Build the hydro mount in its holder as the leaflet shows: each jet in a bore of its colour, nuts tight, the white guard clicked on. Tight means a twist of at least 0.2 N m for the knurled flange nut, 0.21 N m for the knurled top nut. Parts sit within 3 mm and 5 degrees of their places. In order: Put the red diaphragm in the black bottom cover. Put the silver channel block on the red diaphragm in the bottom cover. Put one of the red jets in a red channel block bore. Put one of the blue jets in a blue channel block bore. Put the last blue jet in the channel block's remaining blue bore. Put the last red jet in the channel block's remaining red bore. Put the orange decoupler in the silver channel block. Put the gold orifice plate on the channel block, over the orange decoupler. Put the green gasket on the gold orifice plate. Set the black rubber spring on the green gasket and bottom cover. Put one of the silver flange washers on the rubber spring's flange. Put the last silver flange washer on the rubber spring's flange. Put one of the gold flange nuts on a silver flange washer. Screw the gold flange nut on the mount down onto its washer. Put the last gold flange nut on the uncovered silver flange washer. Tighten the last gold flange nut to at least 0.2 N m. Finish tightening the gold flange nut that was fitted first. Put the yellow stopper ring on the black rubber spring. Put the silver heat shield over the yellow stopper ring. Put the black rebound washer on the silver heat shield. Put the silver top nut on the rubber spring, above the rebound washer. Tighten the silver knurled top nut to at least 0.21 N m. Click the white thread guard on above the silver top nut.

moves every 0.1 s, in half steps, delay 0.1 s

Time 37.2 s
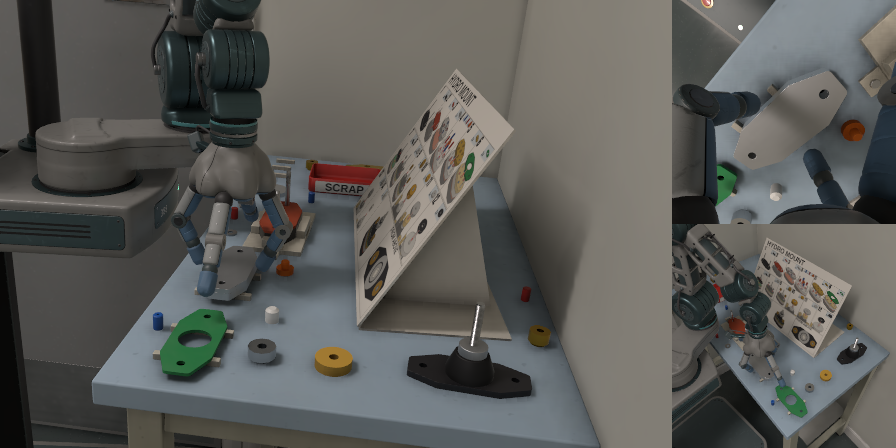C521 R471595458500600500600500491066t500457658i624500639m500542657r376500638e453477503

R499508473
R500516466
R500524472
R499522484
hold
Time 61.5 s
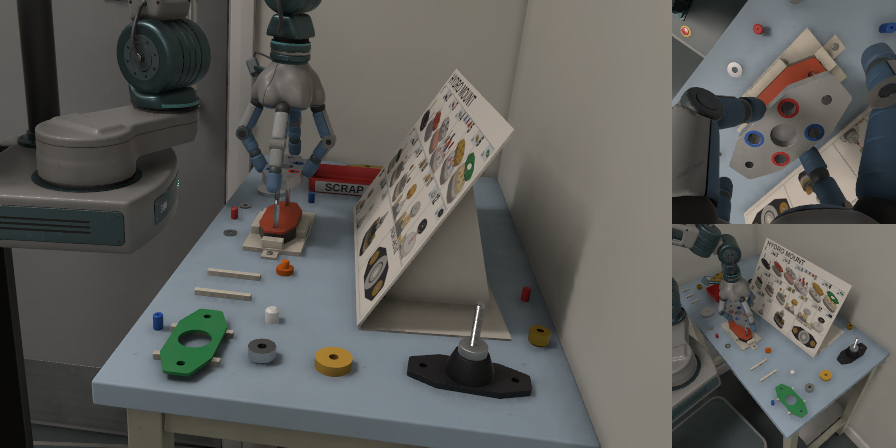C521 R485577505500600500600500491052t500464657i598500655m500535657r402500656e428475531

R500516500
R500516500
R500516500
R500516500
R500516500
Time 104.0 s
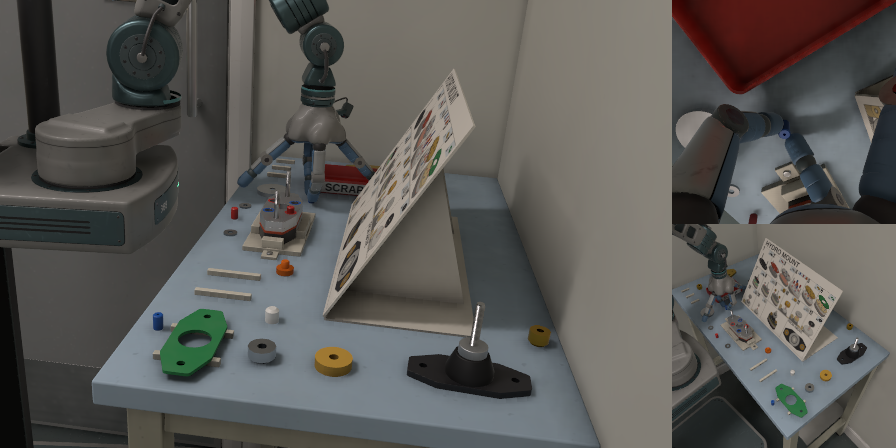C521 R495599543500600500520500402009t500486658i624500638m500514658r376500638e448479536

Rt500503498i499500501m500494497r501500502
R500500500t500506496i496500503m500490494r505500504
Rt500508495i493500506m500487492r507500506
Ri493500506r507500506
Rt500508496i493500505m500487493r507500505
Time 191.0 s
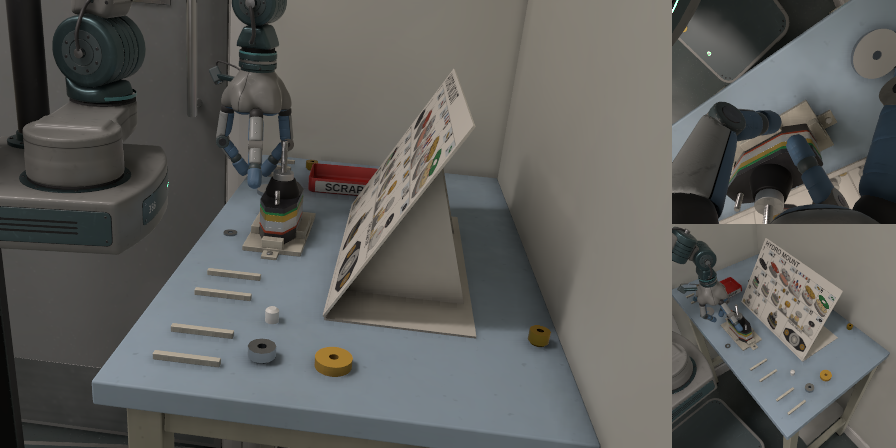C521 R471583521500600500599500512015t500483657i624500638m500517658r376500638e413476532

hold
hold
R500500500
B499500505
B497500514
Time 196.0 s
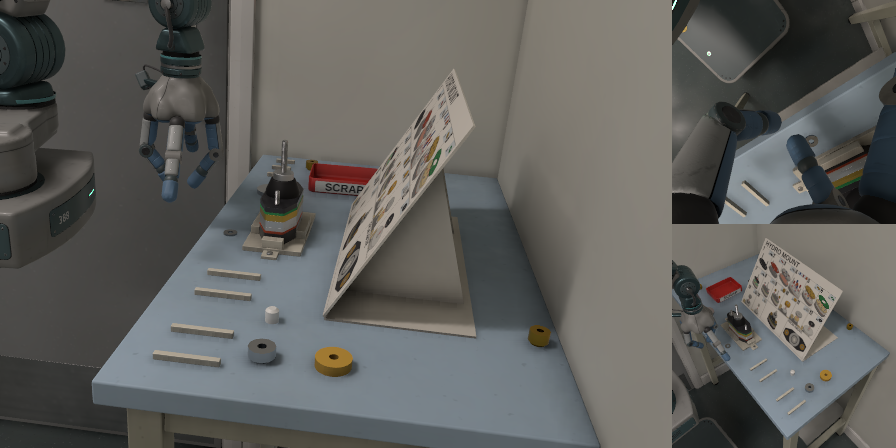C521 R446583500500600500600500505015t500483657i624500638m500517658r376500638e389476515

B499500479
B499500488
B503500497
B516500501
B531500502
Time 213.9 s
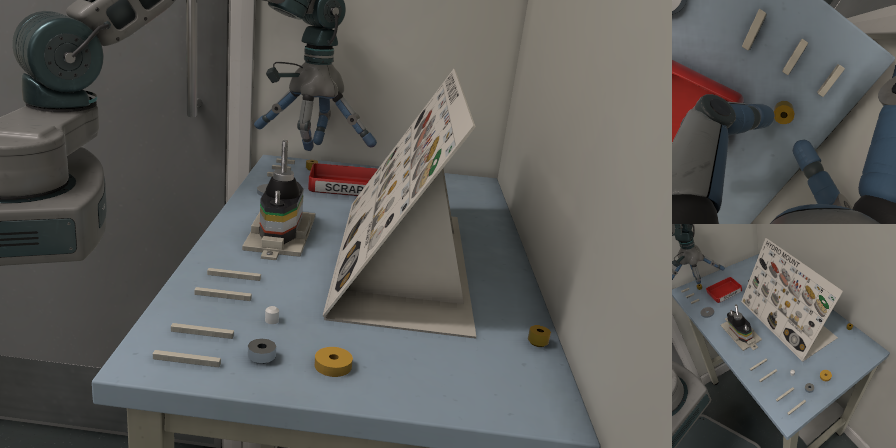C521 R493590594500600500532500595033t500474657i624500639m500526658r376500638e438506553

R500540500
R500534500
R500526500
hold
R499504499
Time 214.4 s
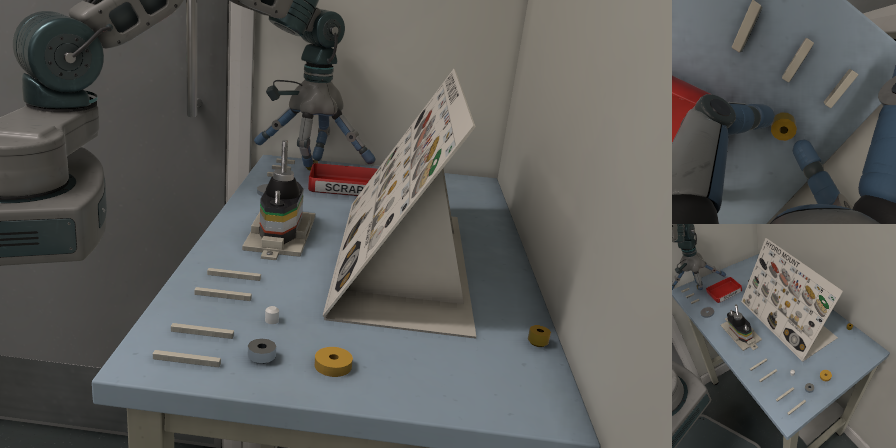C521 R494599594500600500532500595033t500474657i624500639m500526658r376500638e439508554

hold
Rt500505500m500495500
hold
Rt500505500m500495500
Rt500505500m500494500
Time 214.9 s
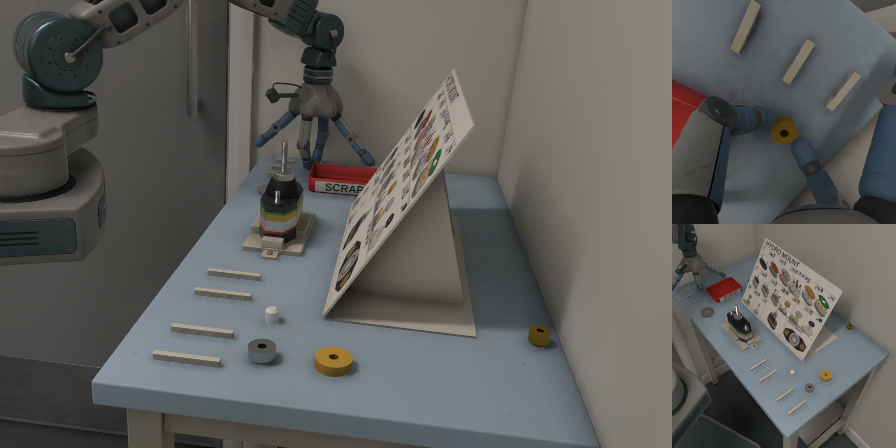C521 R493599594500600500532500595027t500477657i624500639m500523658r376500638e439508554

Rt500505500m500495500
Rt500501500m500499500
Rt500504498m500493497r501500501
Rt500507496i496500503m500487493r504500504
Rt500510494i493500506m500484491r507500506
Rt500509495r507500506
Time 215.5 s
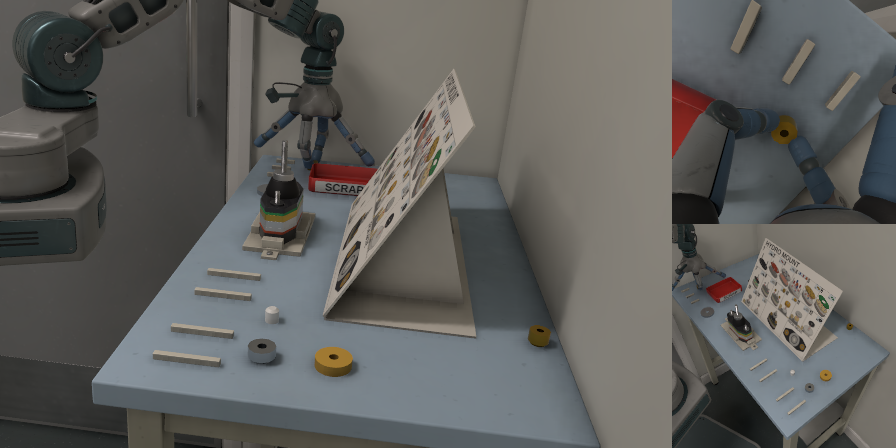C521 R493599594500600500532500595019t500481657i622500640m500519658r378500640e439508554

Rt500510495i493500505m500484492r507500506
Rt500510496i493500505r507500505
Ri493500505m500485493r507500505
Ri493500505r506500504
R501492499i493500505r507500505
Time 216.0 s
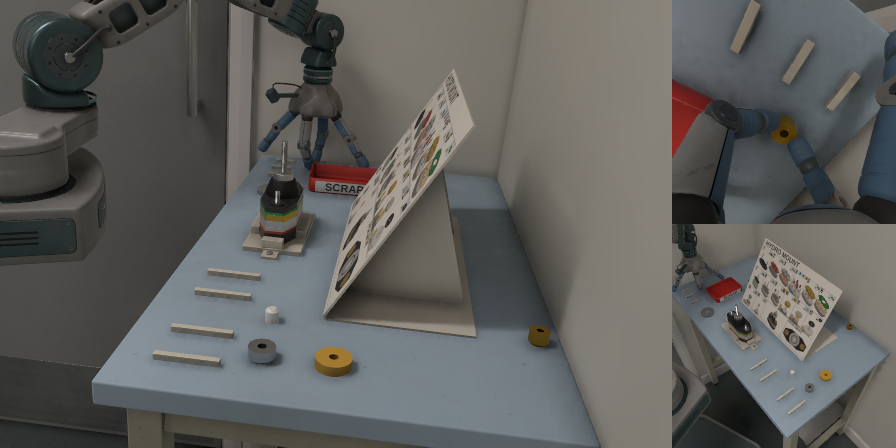C521 R493599594500600500532500595019t500481657i611500648m500519657r389500648e439508554

R500478497i493500504m500484492r506500504
R500464489500502500500i494500504
R499456473500504500500r500500499
R498454452500508500500i496500502r499500499
R494456428500512500500i499500500r501500500e472462460
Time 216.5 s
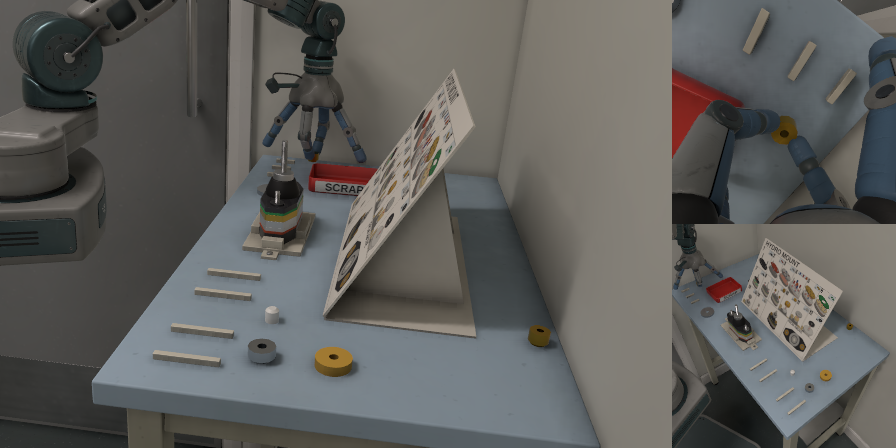C521 R493591591500600500534500594019t500481657i603500654m500519657r395500652e436502550

R494458411500514500500i501500499r505500503e472462454
R494460402499516501500i499500500
R495460401499516501500i497500501r505500502
R494460400499516501500
R493460401499516501500i497500502
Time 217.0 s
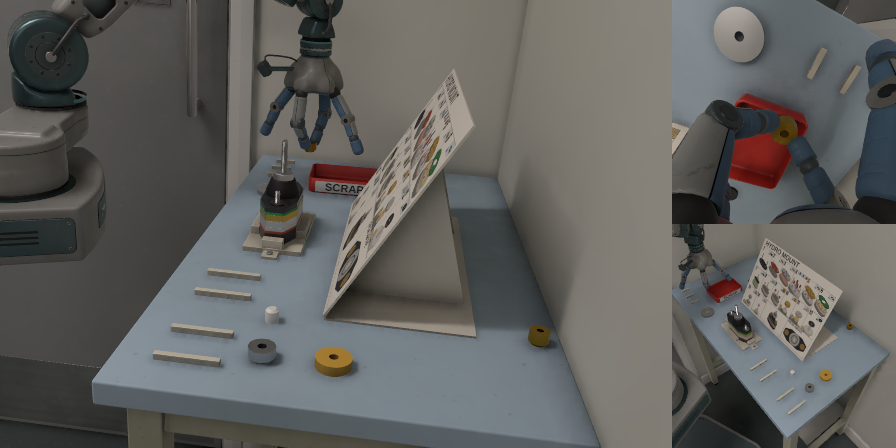C521 R492582569500600501545499589019t500481657i601500654m500519657r399500655e430494540

R494460400499516501500i498500501r503500501
R494462400499516501500
R494462400499516501500
R494462400500516500500
R497462400500518500500
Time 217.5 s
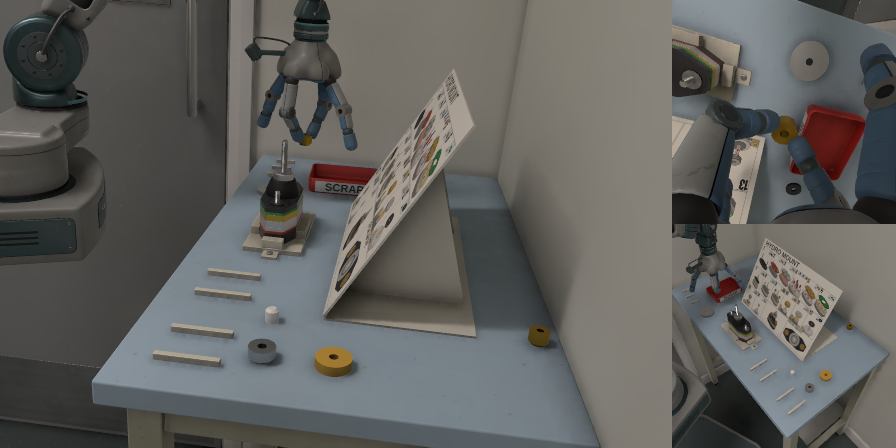C521 R490570541500600501559499581019t500481657i597500656m500519657r403500656e422484526

R495478407499516501500e488494473
R495502418499514501500
R495526441499510501500
R499538465
R499536484
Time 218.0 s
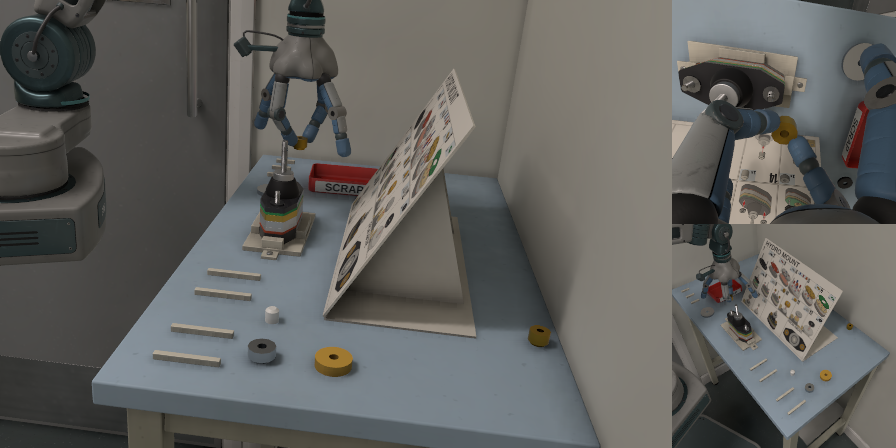C521 R489570520500600501568499573019t500481657i597500656m500519657r403500656e421483520

R499518496
R500504500499502499500
R500500500
hold
R499500499
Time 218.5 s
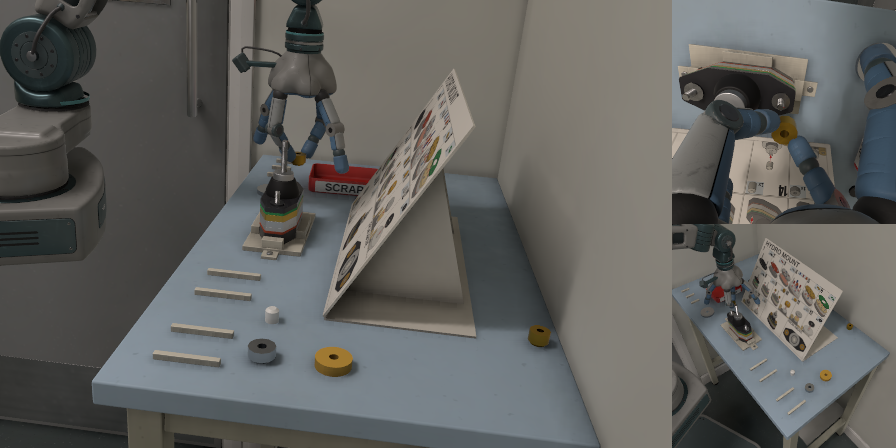C521 R489574519500600500569500573019t500481657i597500656m500519657r403500656e421483520

R492502497
R484504496
R482508496
R487512496
R494516497
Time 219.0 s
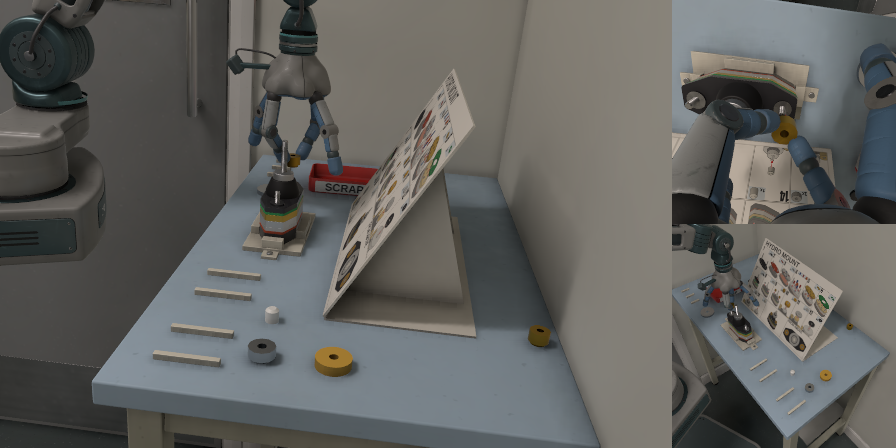C521 R486575518501600500569500573019t500481657i597500656m500519657r403500656e419483519

R499520499
R500522500
R499520501
hold
R500502500
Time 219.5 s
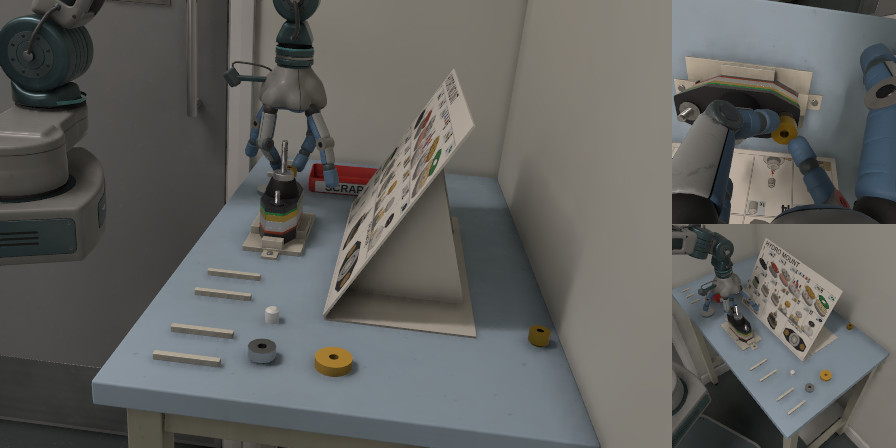C521 R486580518500600500569500572019t500481657i597500656m500519657r403500656e421484519

hold
hold
R500500500500538500500
R500500500500578500500
R500500500500596500500
R500500500501598501500
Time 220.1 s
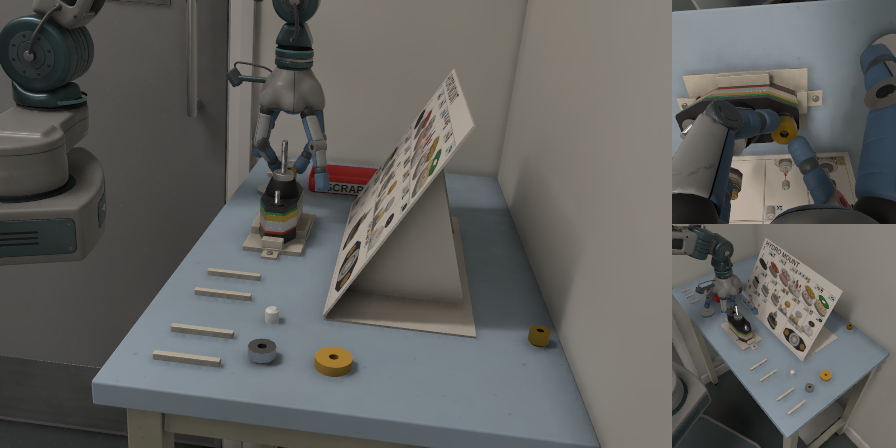C521 R486580518500600500586500552019t500481657i597500656m500519657r403500656e421483520

R500500500501598501500e500506497
R500500500500598500500
R500500500500598500500
R500502500501598499500
R500500500501596499500
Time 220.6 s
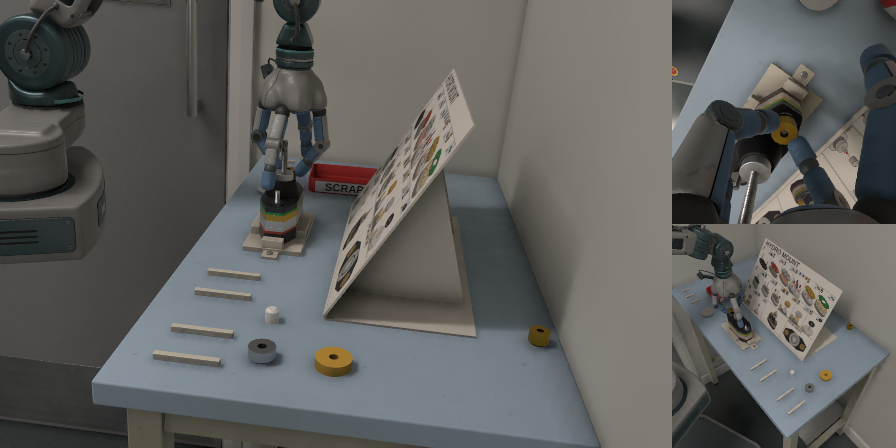C521 R486580518500600500590500457019t500481657i597500656m500519657r403500656e421484519

R500500500500590500500t500507497m500488494
R500500500500558500500t500502499m500496498
R500498500500524500500t500499500m500501500
R500492500t500497500m500503500
R501488499500492500500t500501500m500499500
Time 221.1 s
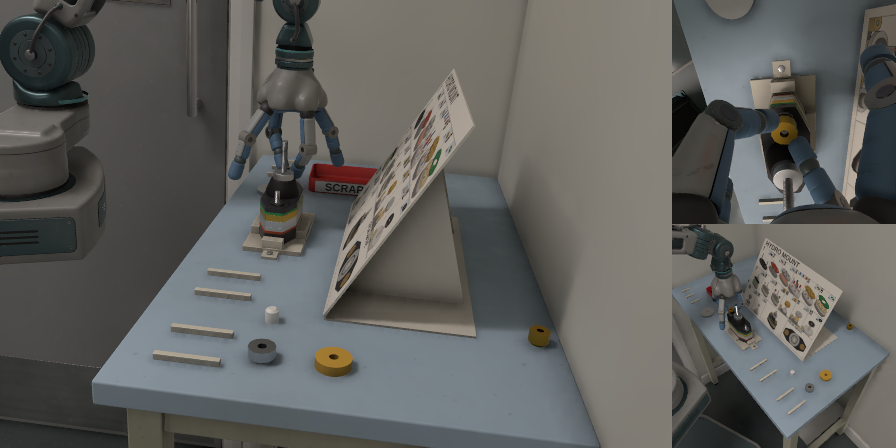C521 R486580518500600500556500417022t500480657i597500656m500521658r403500656e421483520

R501490499500452500500
R500496500500412500500t500503499i526500483m500495498r474500483
R500500500500392500500t500500501i524500485m500499500r478500487e497504500
R500500500500388500500t500499500i520500486r481500487
R500498500500386500500i509500492r490500492
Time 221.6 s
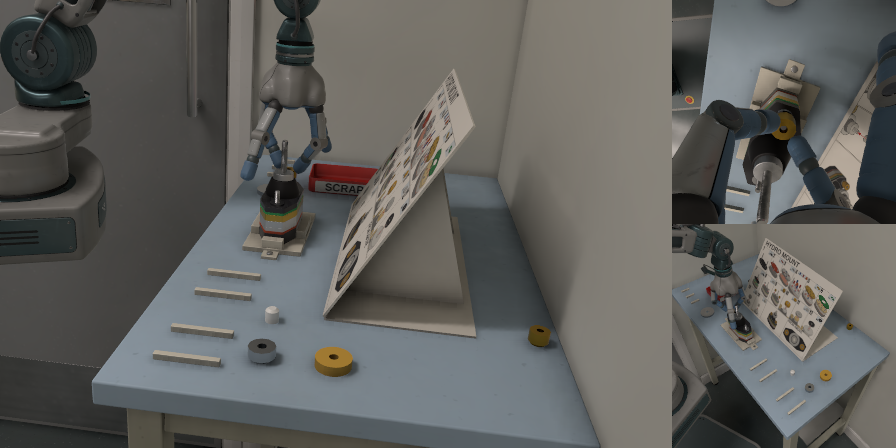C521 R486578518500600500594500466018t500481657i618500644m500519657r383500644e420483519

R501500501500386500500
R500502500500388500500
R500500500500388500500e499506499
R500498500499388501500
R500500500499394501500
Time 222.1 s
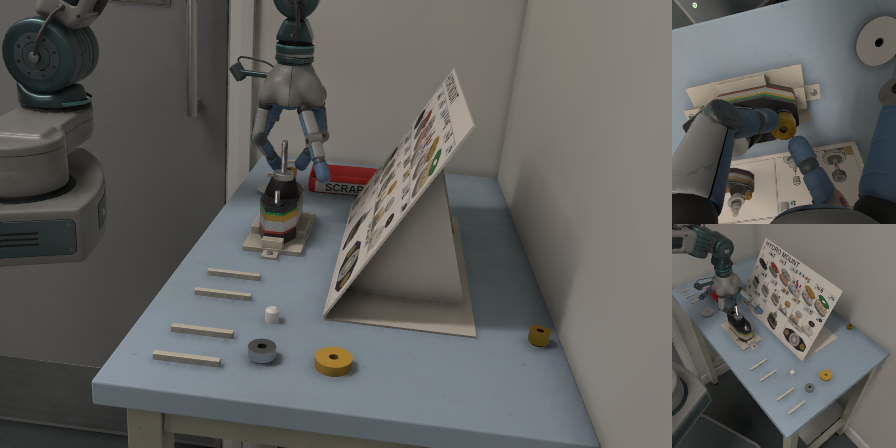C521 R486578518500600501583499556020t500480657i624500638m500519658r376500638e420483519

R500502500500432500500
hold
hold
hold
hold
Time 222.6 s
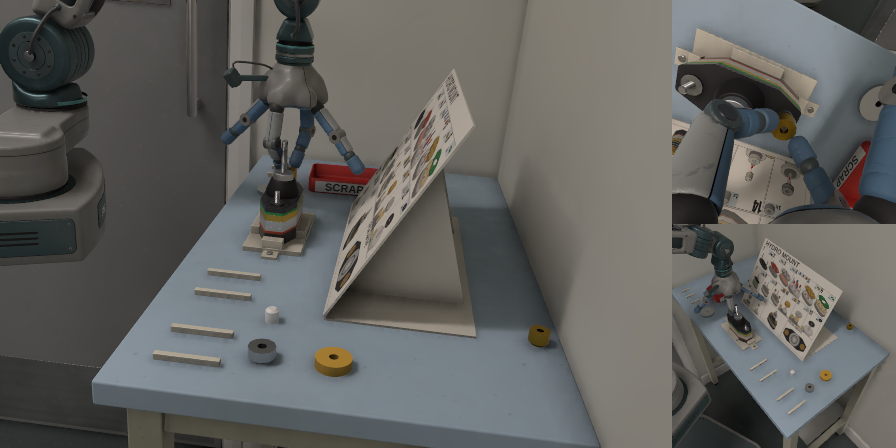C521 R486578518500600500546500589020t500480657i624500638m500519658r376500638e420483519

R501502499t500504500m500495500
R503504500500508500500
R501504501500544500500t500504500m500499500
R500504500500584500500t500502499m500496498
R500504500500604500500t500504497i498500502m500492495r504500504
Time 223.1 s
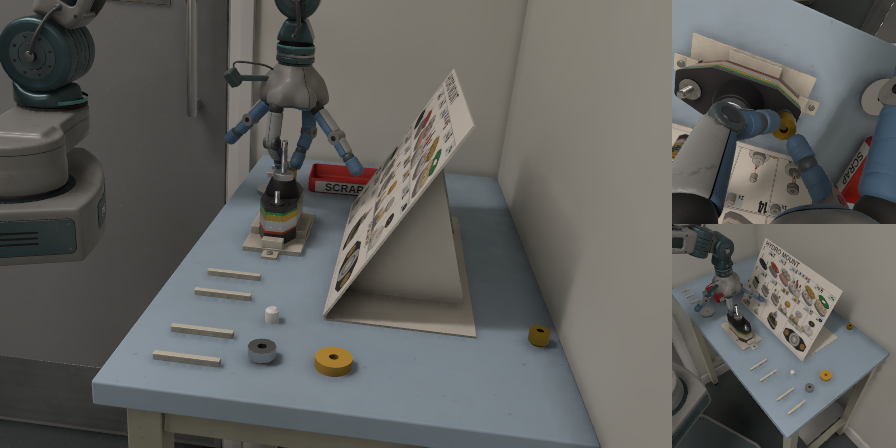C521 R486579518500600500563500577016t500483658i624500638m500517658r376500638e421483519

R500502500500610500500i496500504m500492496r507500506
R500502500500610500500t500504498i495500504m500493497e499508499
R500504500500610500500t500503499i495500504m500495498r505500504
R499504501500610500500t500503499i495500504m500495498r506500504
R500504500501610501500t500504499i493500505m500493497r507500505
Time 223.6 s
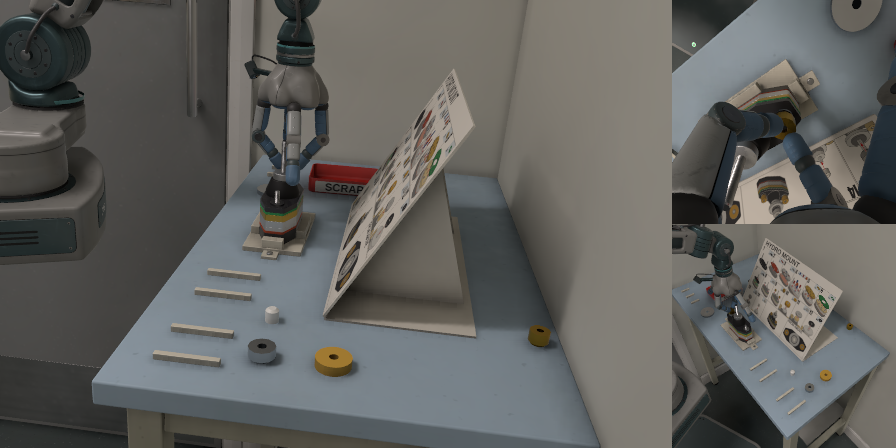C521 R486578518500600500600500490007t500486655i618500643m500512655r383500644e420484520

R500504500501608501500t500504498i493500505m500492496r507500505
R500504503500608500500t500505498i493500505m500491496r507500505
R500504503500610500500t500506497i493500505m500490494r507500505
R501504501500602500500i494500504m500489494r506500503
R501502501500566500500t500503498i501500499m500493496r499500499
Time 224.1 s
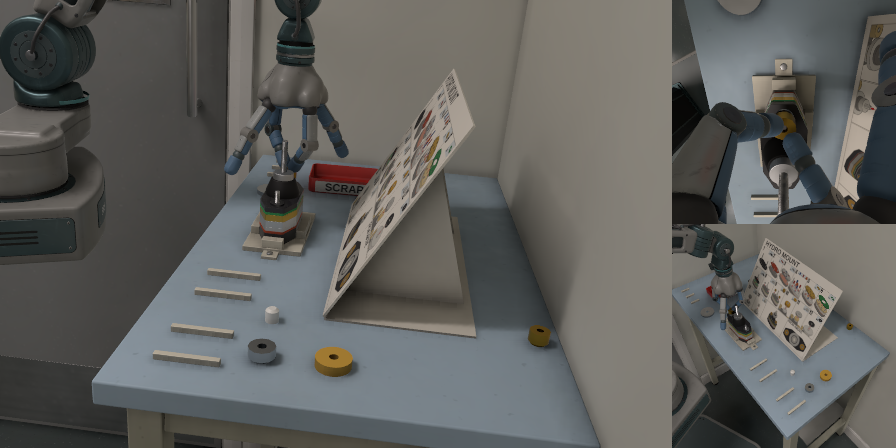C521 R486578518500600500555500416007t500486655i610500649m500512655r393500651e421483520

R501500501500518500500t500498501i511500492m500501500r489500492
R501498501501460499500t500495502i514500490m500507502r483500488
R501498501501416499500t500494502i514500489m500508502e496506499
R500500500500396500500r490500492
R500500500500392500500m500503501
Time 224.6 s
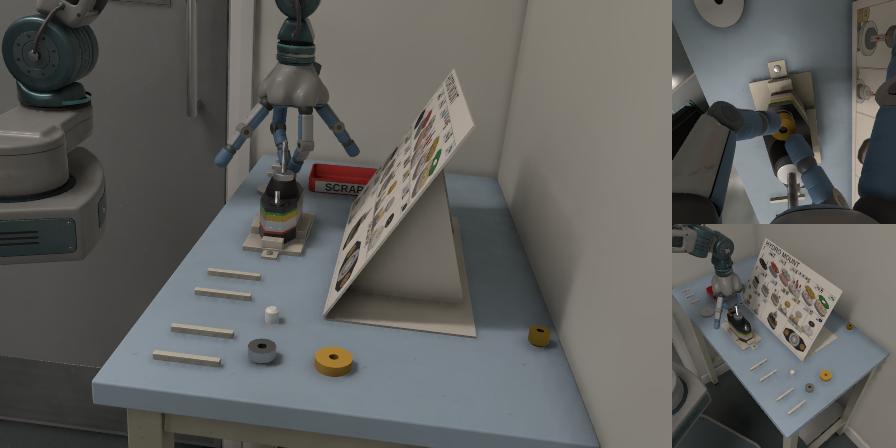C521 R486578518500600500564500423018t500481657i621500641m500518657r380500642e420483520

R500500500500392500500
R500500500500392500500
R500500500500392500500
R500500500500392500500
R500500500500392500500e496508499
